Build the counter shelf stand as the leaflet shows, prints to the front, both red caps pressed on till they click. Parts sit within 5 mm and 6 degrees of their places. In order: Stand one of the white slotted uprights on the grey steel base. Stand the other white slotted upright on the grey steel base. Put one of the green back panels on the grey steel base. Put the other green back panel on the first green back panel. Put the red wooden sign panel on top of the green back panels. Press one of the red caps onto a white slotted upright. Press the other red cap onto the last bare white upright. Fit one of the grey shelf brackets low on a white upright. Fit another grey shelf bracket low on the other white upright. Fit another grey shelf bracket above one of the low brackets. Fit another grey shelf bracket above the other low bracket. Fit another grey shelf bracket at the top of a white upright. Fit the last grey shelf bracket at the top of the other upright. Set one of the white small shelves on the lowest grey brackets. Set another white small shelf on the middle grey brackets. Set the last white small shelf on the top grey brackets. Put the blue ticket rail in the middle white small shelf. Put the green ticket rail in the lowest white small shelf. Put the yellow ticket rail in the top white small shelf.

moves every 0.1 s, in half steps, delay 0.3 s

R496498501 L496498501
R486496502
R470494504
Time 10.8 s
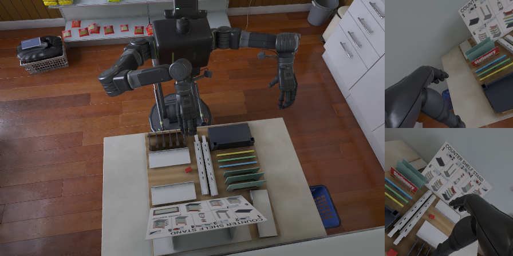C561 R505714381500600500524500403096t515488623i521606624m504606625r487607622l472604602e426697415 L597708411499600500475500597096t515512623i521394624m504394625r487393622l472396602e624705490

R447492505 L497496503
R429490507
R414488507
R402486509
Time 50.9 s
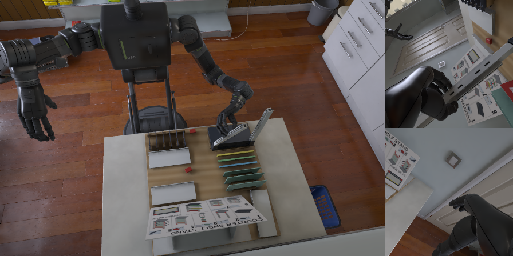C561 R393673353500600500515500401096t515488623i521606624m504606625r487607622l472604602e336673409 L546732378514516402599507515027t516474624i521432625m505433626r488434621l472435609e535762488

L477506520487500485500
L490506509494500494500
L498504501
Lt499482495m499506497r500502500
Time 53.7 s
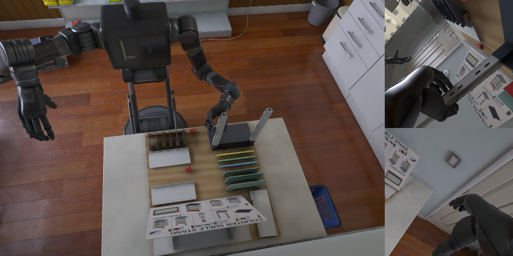C561 R393673353500600500515500401096t515488623i521606624m504606625r487607622l472604602e336673409 L538740385514497401598490515038t515479624i521426626m504427625r488427622l472427610e523766497

hold
hold
hold
hold
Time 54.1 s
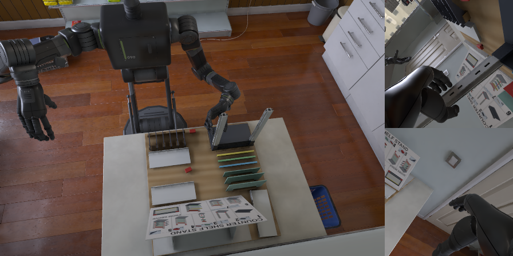C561 R393673353500600500515500401096t515488623i521606624m504606625r487607622l472604602e336673409 L538740385514497401598490515042t515482624i521425626m504425625r487424622l473422609e523766497

hold
L502500499
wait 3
L498498507
L497498518
L495500531
L494500540
L494500551
L495498556501500502500t500497500i500504500m500503500r500503500l500502500e473496545
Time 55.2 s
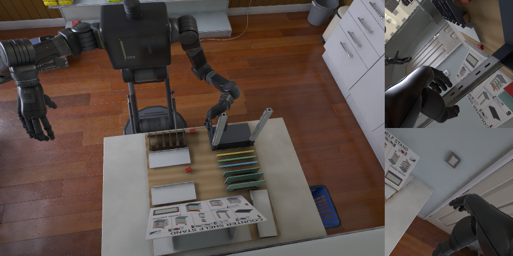C561 R393673353500600500515500401096t515488623i521606624m504606625r487607622l472604602e336673409 L538740387515497401598490515042t515482624i521425626m504425625r487424622l473422609e522766500

L501494548504498505500t500492500i500509500m500508500r500508500l500507500
L513490534509496510500t500488500i500513500m500512500r500512500l500511500
L527486517516494516500t500490500i500506500m500510500r500510500l500511500
L540482506520492521500t500496500i500505500m500505500r500505500l500505500
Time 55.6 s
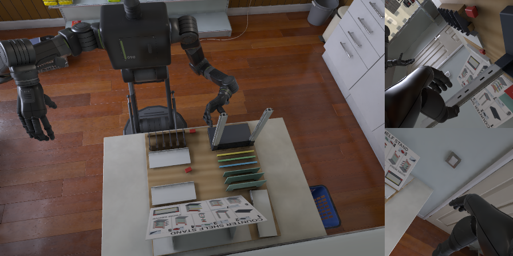C561 R393673354500600500515500401096t515488623i521606624m504606625r487607622l472604602e336673409 L537740397515498401598491515039t515480624i521427626m504426625r488426622l473423609e518765509

L549478494523488526500t500501500m501500500r500502500l500503500
L550476486526486527500t500494498i500506498m501502499
L548474480528484527500t500499500i500501500m500501500
L547474476528484527500t500496499i500502499m500501500
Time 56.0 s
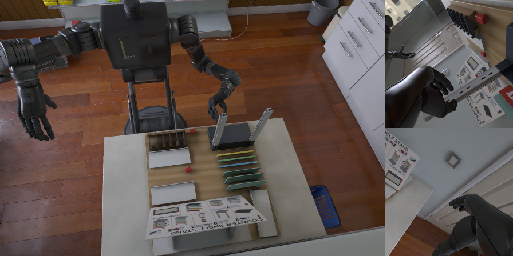C561 R393673354500600500515500401096t515488623i521606624m504606625r487607622l472604602e336673409 L543738400519511402598500519018t515470624i521437626m504437625r487437622l473434610e525763509

L544472473528484527500t501490497i500505498m500502499
L543472471526482527500t500501500i500499500m500501500
L540472468525480525500t500499500i500500501m500501500
L537472465525480525500t500495499i500502500m500502500
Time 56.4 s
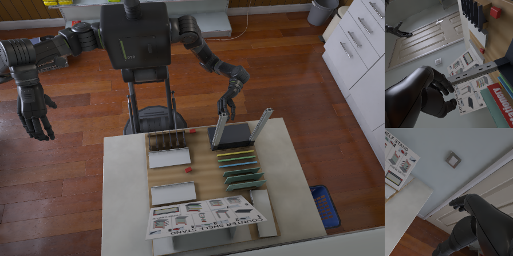C561 R393673354500600500515500401096t515488623i521606624m504606625r487607622l472604602e336673409 L553734397525534409594514531013t515467624i521440625m504438625r488437622l473435609e540758504

L531470460527480525500t500503501i500498500m500499500
L528472457526478523500
L525472454525476523500i500496501m500498501
L522472453525476523500e547454438
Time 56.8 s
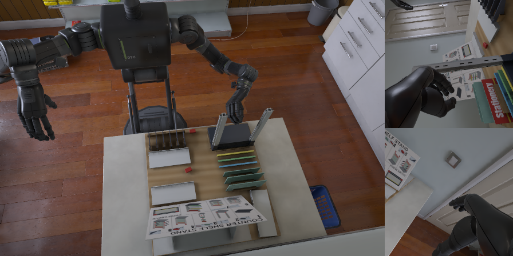C561 R393673354500600500515500401096t515488623i521606624m504606625r487607622l472604602e336673409 L560730391528552419587522544008t516463623i521442625m504440625r488437622l473435609e550752497

L519474449524476522500
L516476446523474520500
L515478442523472520500
L512482441523472520500
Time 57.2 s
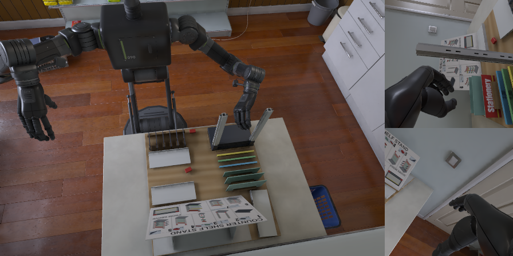C561 R393673353500600500515500401096t515488623i521606624m504606625r487607622l472604602e336673409 L566725381529572437573526564015t515468624i521438625m504438626r487437622l473435609e564740483

L511488437523472518500
L508494434521472518500
L505502431521470518500
L502512428520470517500
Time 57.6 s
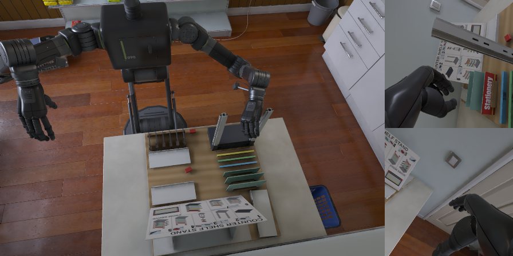C561 R393673353500600500515500401096t515488623i521606624m504606625r487607622l472604602e336673409 L570722370529585457555522580015t515468624i521438625m504438626r488437622l473435609e569730468

L500528424520468515500
L499542420518468515500
L498560418517468513500
L498574417515468512500
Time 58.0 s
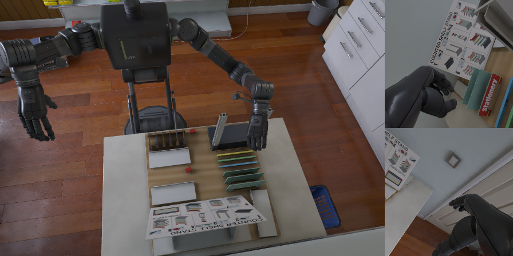C561 R393673353500600500515500401096t515488623i521606624m504606625r487607622l472604602e336673409 L571723357525594476534514593015t515468624i521438625m504438626r487437622l473435609e565724450

L496584425511470509500
L494584437508476506500
L495578453505482503500
L495568466503488501500
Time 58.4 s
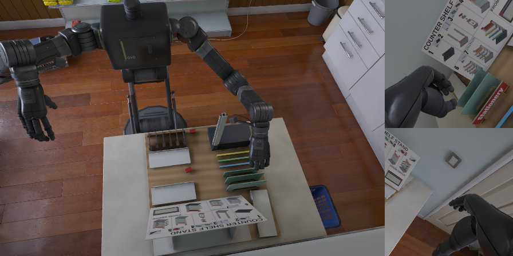C561 R393673353500600500515500401096t515488623i521606624m504606625r487607622l472604602e336673409 L572737341519598494511504599015t515468624i521438625m504438626r487437622l473435609e555722435

L496554480500494500500
L494540489500498500500
L497522497
hold
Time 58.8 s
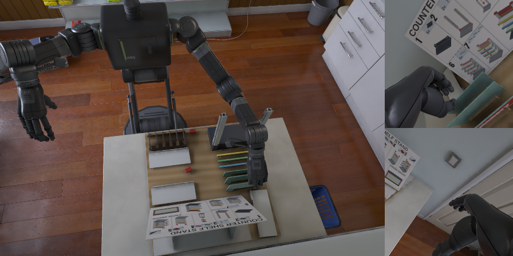C561 R393673353500600500515500401096t515488623i521606624m504606625r487607622l472604602e336673409 L572751332517599500499500600015t515468624i521438625m504438626r487437622l473435609e549723429

L499500503
hold
hold
hold
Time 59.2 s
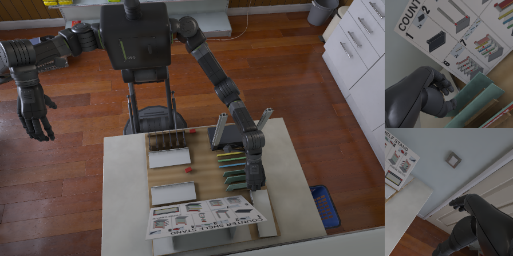C561 R393673353500600500515500401096t515488623i521606624m504606625r487607622l472604602e336673409 L571756331517599500498500600015t515468624i521438625m504438626r487437622l473435609e548724429

hold
L499496504
hold
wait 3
L498496501e509490503
